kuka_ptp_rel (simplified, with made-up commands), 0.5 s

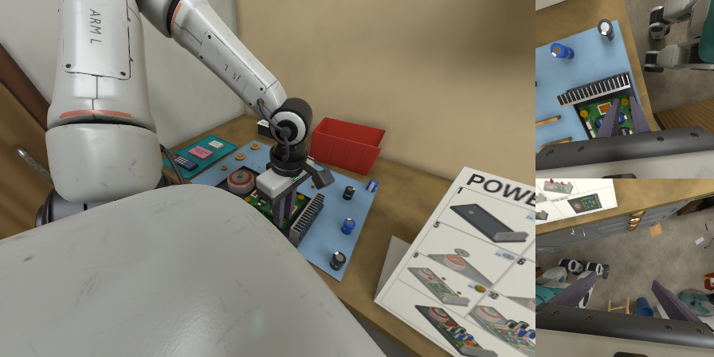R joints 30 116 -7 120 123 -99 24, 275 -416 217, 0 0 -100, 0 -100 0, 128. L joints -16 135 9 139 -66 51 153, 296 283 56, 0 0 -100, -98 -21 0, 23. Torso joints 364. Base. Head 58 42. Camera 115 71 440, 40 63 -67, 84 -54 0

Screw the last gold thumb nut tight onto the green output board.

R: PTP_REL {A1 -0.04, A2 0.01, A3 0.06, A4 0.00, A5 0.02, A6 0.00, A7 0.02}
L: PTP_REL {A1 -0.30, A2 0.43, A3 -0.39, A4 0.07, A5 -0.25, A6 -0.79, A7 2.85}
L: GRIP(0.3)
